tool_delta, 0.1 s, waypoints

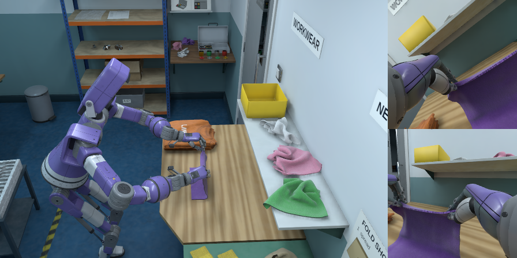R 64 1188 1354, 38 64 67, 84 -55 5, 0, tips 15 39 124, 22 49 125, 4 47 125, -13 47 122. L 56 1183 1550, 55 84 3, -84 55 -4, 0, tips 14 -39 124, 22 -53 126, 3 -53 127, -13 -47 122. Base. Camera 2141, 0 56 83, 100 -1 0

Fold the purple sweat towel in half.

R485506516499499500500t507540477i495475486m501488493 L499494520500500500500t507460476i496527486m502514492r500499500 B500500500
